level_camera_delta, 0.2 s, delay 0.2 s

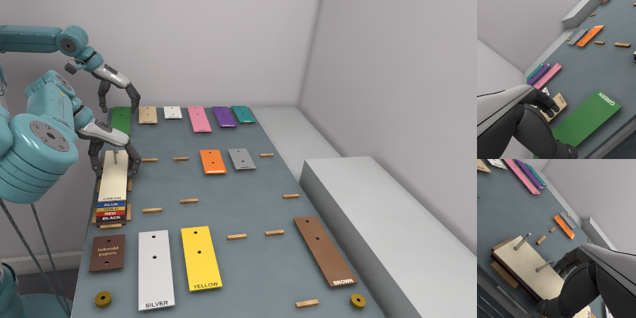R -248 475 667, 2 100 -9, 97 0 25, 52, tips 15 13 124, 21 80 126, 4 81 126. L -325 451 965, 0 100 0, -97 0 -24, 65, tips 15 -7 124, 21 -87 125, 4 -87 126. Base. Camera 512, 5 52 85, 99 -10 0

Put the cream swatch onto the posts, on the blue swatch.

R500501500500500500501t500499500i500501500m500501500 L500500500500500500501t500501500i500500500m500500500
